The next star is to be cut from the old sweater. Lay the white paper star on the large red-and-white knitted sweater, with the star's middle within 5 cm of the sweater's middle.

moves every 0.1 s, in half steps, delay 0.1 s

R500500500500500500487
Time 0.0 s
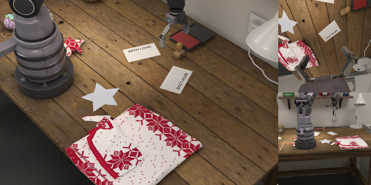C545 R525718530500600500574500568092

R484512486504498502500
R458530464507494507468
R438546450509492511500
R429554442510490513460
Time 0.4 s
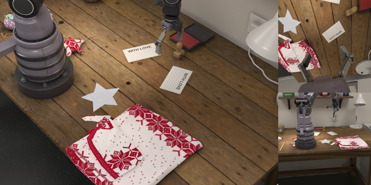C545 R519722525496600503572500570079

R425558442512490514467
R423560444512490514460
R424564448512490516467
R423566454512490516467
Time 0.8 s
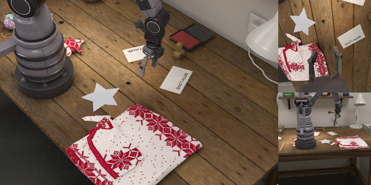C545 R502735513485598512566501575042

R424570464512490514500
R427574472510490513500
R437570486509492511500
R454558500
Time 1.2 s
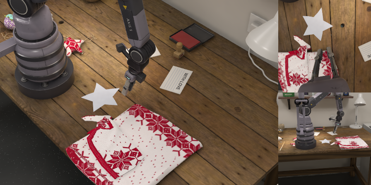C545 R486750506474595519560500580014

R473538507
R489516505
hold
hold
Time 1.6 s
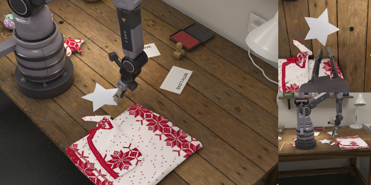C545 R481757507473594520560500580014

R498500500
R487504508
R476510517
R471518520
R473524519
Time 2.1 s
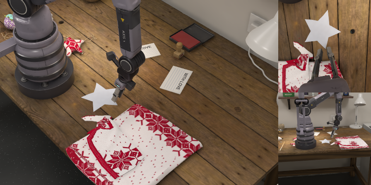C545 R478758509473594520560500580014

R480526516
R487526508
R493522505
R498514502
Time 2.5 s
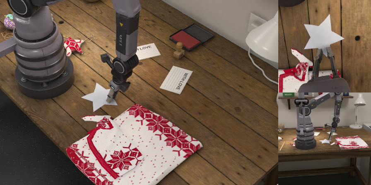C545 R474764512473594520560500580014

R500508500
R500504500
hold
hold
R502504498500500500493
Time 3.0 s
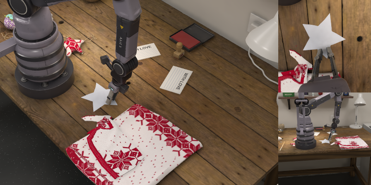C545 R473765512473594520560500580014

R502504496500500500493
R502504496500500500493
R502504498500500500495
hold
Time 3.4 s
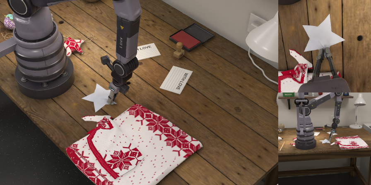C545 R474765512472594520560500580003

R502500500
R502490500
R500476498
R503462492
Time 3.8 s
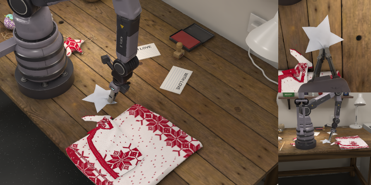C545 R474764512473594520560500580002

R508454485
R514454472
R517456462
R520466458
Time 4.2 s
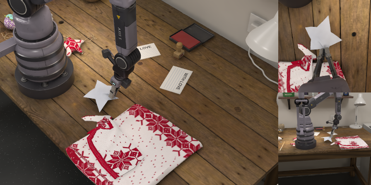C545 R476754507473594520560500580002

R519478460
R511490475
hold
R500500498
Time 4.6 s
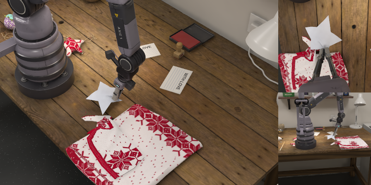C545 R479750501473594520560500580002

hold
R502500496
R513498475
R525496451
R535494432
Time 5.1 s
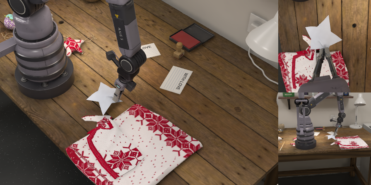C545 R480750498473594520560500580002

R541496421
R541500415
R544504413
R543510415
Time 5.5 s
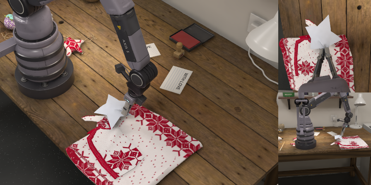C545 R488749482473594520560500580002

R541516419
R536522426
R530528437
R522532454
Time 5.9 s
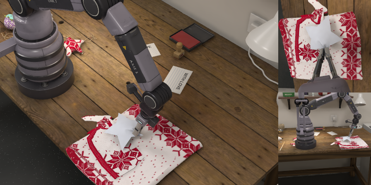C545 R497752464472594520560500580002

R516534470
R509530481
R503524490500500500528
R502516498
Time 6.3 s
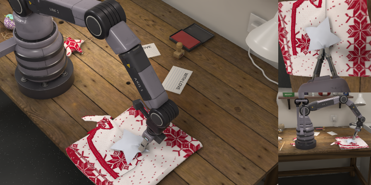C545 R501759456472594520560500580002

hold
hold
hold
hold
